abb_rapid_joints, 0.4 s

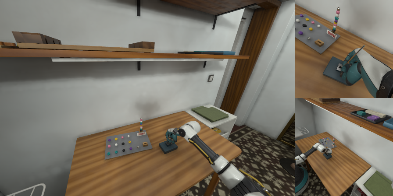R joints 14 54 96 62 -65 13, 506 -452 53, 2 26 -97, 100 -6 0, 0, tips 18 38 105, 19 52 107, 6 45 63, -10 42 56, -22 41 51. Torso joints 312. Base. Camera 105 -49 628, 80 -44 -40, -47 -88 3
MoveAbsJ [13.5,53.6,96.1,61.7,-64.7,12.7], vmax, fine, tool0;
g_MoveTo 0.0;
Set_thumb [17.6,38.1,105.2];
Set_index [19.4,52.0,107.5];
Set_middle [6.4,45.2,62.8];
Set_ring [-10.4,42.3,56.3];
Set_little [-21.9,41.4,51.3];
Set_torso [312.4];
Set_base [0.0,0.0,0.0];

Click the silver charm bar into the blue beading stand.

MoveAbsJ [13.4,54.0,96.7,61.8,-64.9,13.3], vmax, fine, tool0;
g_MoveTo 0.2;
Set_thumb [18.5,41.5,103.9];
Set_index [20.3,46.1,105.0];
Set_middle [6.4,44.6,62.8];
Set_ring [-10.6,42.6,56.0];
Set_little [-21.1,40.6,51.8];
